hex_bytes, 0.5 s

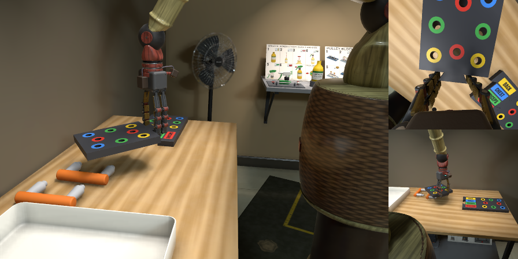R -124 316 1010, 1 100 0, -64 1 77, 70. Base. Camera 444, 1 31 95, 100 -3 0

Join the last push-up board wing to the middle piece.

63EABF802802806261898800800800
